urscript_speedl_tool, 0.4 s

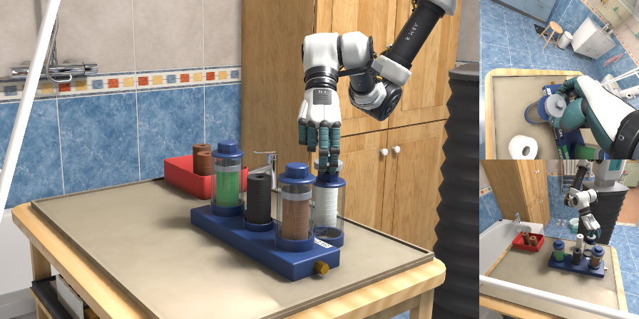R 165 274 1030, 0 100 0, -12 0 -99, 45, tips 15 16 124, 24 77 126, 6 76 125, -10 40 64, -21 39 58. Base. Camera 1244, 0 25 97, 100 0 0

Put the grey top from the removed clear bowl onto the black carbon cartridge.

speedl(in_tool([-0.112, -0.021, -0.032, 0.00, 0.00, 0.00]), a=5)
rq_move(175)
set_thumb([0.001, 0.003, -0.001])
set_index([0.000, -0.010, -0.003])
set_middle([0.001, -0.005, -0.001])
set_ring([0.000, 0.000, -0.010])
set_little([-0.001, 0.000, -0.004])
set_base([0.000, 0.000, 0.000])
